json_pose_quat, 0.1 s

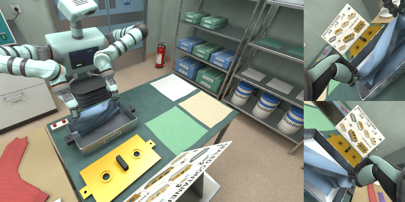R 561 -228 997, 0 1 -100, 100 1 0, 0, tips 11 32 103, 18 41 105, 3 45 103. L 530 -34 974, 0 0 -100, -100 -1 0, 0, tips 13 -32 105, 17 -42 105, 3 -40 106. Base. Camera 1123 -320 1517, -56 52 -65, 64 76 6
{"right": {"position": [0.561, -0.228, 0.997], "rotation": [0.002, -0.705, -0.709, -0.004], "gripper": 0.000, "thumb": [0.011, 0.032, 0.103], "index": [0.018, 0.041, 0.105], "middle": [0.003, 0.045, 0.103]}, "left": {"position": [0.530, -0.034, 0.974], "rotation": [0.002, -0.711, 0.703, -0.001], "gripper": 0.000, "thumb": [0.013, -0.032, 0.105], "index": [0.017, -0.042, 0.105], "middle": [0.003, -0.040, 0.106]}, "base": [0.000, 0.000, 0.000]}

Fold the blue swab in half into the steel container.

{"right": {"position": [0.569, -0.229, 0.986], "rotation": [0.001, -0.705, -0.709, -0.004], "thumb": [0.014, 0.045, 0.099], "index": [0.016, 0.028, 0.099]}, "left": {"position": [0.543, -0.034, 0.962], "rotation": [0.003, -0.711, 0.704, -0.002], "thumb": [0.014, -0.049, 0.099], "index": [0.016, -0.030, 0.100], "middle": [0.003, -0.036, 0.103]}}
